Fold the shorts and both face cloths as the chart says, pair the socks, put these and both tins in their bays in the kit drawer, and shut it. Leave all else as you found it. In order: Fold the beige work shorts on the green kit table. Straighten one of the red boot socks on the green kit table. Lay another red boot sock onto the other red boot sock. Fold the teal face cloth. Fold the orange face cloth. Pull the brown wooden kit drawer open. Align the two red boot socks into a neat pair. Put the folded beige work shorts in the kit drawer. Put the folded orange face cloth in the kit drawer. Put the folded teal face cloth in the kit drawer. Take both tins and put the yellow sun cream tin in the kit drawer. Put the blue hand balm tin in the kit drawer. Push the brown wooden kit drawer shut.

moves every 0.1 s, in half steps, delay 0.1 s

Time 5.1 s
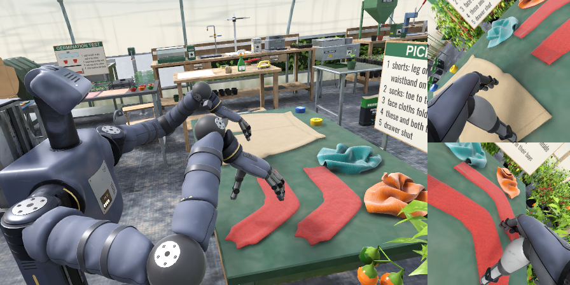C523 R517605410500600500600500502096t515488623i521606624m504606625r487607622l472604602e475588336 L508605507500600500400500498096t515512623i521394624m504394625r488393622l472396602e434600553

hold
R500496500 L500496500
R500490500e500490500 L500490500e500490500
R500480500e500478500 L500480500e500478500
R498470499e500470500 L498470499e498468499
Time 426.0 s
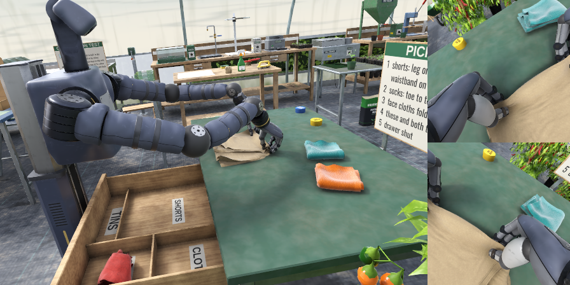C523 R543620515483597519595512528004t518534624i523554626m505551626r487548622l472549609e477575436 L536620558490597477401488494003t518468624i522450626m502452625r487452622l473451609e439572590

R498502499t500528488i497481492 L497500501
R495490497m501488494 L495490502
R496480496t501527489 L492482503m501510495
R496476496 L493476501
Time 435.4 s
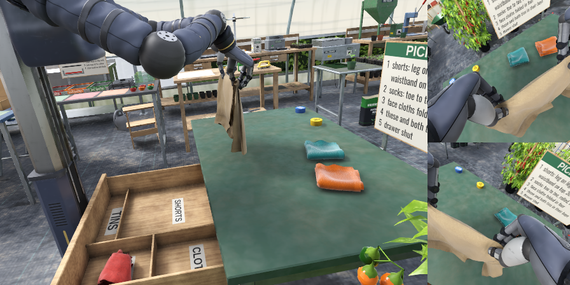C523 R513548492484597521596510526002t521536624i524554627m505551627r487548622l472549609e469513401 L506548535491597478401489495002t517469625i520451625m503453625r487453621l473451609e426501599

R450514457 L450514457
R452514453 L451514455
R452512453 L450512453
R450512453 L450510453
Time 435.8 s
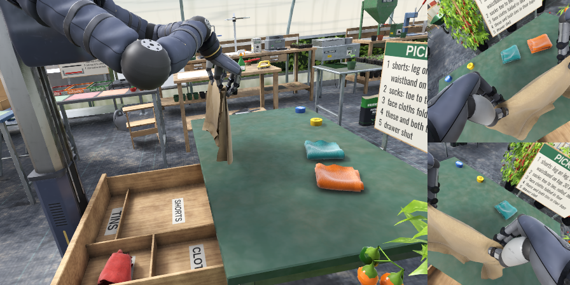C523 R502551483484597521596510525002t521536624i524554627m505551627r487548622l472549609e463516389 L495551525491597478401489495002t517469625i520451625m503453625r487453621l473451609e425503598

R450512453 L450510453501500503500
R451512455501500503500 L452512453
R452512458 L451512455
R452512458499500502500e468488453 L449514459
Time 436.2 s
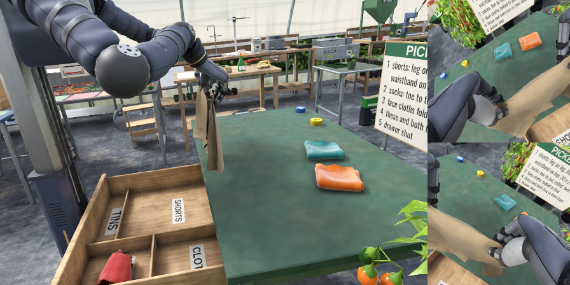C523 R491554472484596521596511525002t521536624i524554627m505551627r487548622l472549609e455516378 L485554515490597478401488494002t517469625i520451625m503453625r487453621l473451609e425508595

R450514461 L449514463e503520486
R448516465499498502500 L449516468e500520487
R447518471 L450518470499500502500e496522487
R447520476499500502500 L448522474
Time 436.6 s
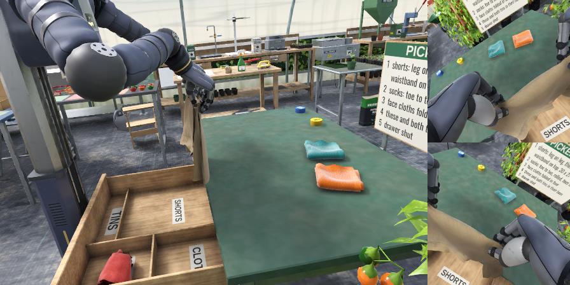C523 R480558464483596520596512526002t521536624i524554627m505551627r487548622l472549609e447514368 L474557506490597478401488494002t517469625i520451625m503453625r487453621l473451609e426514592

R448526478 L448524478
R449530481498500504500 L449530481501502503500
R448534483 L448534483
R447536485 L447538485501500503500
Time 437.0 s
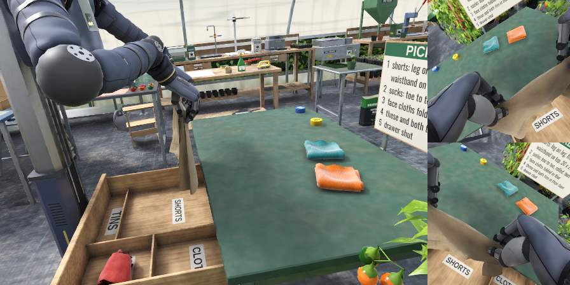C523 R469563459482596520596513525002t521536624i524554627m505551627r487548622l472549609e439514363 L462563501488597478401487495002t517469625i520451625m503453625r487453621l473451609e423519589

R447540485501500503500 L447540485
R446540487 L447540485499500502500e477522493
R446540487499500502500 L446538487e476520495
R448538487 L447538489499500502500e472522493
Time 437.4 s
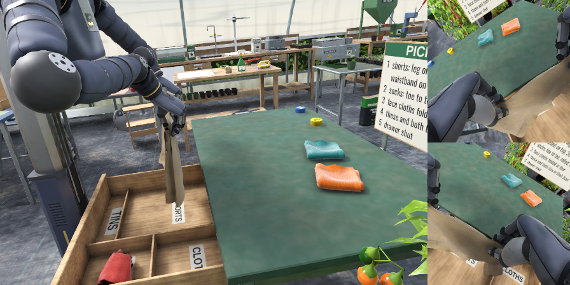C523 R457572455480596520596515526002t521536624i524554627m505551627r487548622l472549609e431515359 L451572498487597478401486495002t517469625i520451625m503453625r487453621l473451609e417525587

R446536491499500502500 L445536490e470522494
R445534490 L445534490501500503500e470520492
R443534489499500502500 L444532492e470520492
R443532489 L444532492e468518493
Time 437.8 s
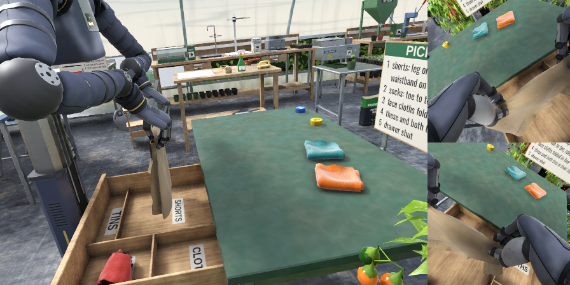C523 R445580453479596519595516525002t521536624i524554627m505551627r487548622l472549609e424517357 L439580495486597478401484495002t517469625i520451625m503453625r487453621l473451609e411530585

R444530492499500502500 L444532492499500502500e468518493
R444530492 L442530491e468516493
R445528493501500503500 L445528495e470514494
R449524495 L451524495501500503500e471510495
